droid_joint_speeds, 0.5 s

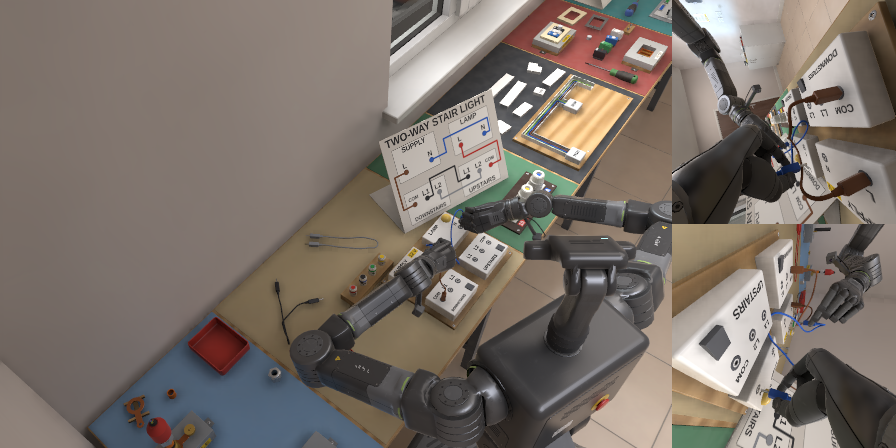R joints 62 71 -75 108 113 -21 -106, 521 -239 85, 80 12 -59, -13 99 3, 1, tips 15 34 124, 16 55 125, 7 45 63, -10 43 56, -22 42 51. L joints 73 31 -85 115 41 -34 -36, 463 -79 114, 79 -31 -53, 39 92 4, 0, tips 16 -36 124, 16 -57 125, 6 -45 63, -10 -43 56, -22 -42 51. Torso joints 273. Base. Camera -217 588 1379, 55 -30 -78, -51 -86 -3

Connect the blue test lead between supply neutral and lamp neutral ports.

[0.00, 0.00, 0.00, -0.01, 0.01, 0.00, -0.01, 0.99, 0.000, 0.000, 0.000, 0.000, 0.000, 0.000, 0.000, 0.000, 0.000, 0.000, 0.000, 0.000, 0.000, 0.000, 0.000, -0.08, -0.02, -0.02, -0.06, -0.08, 0.05, -0.01, 1.00, 0.000, 0.000, 0.000, 0.000, 0.000, 0.000, 0.000, 0.000, 0.000, 0.000, 0.000, 0.000, 0.000, 0.000, 0.000, 0.000, 0.000, 0.000, 0.000]
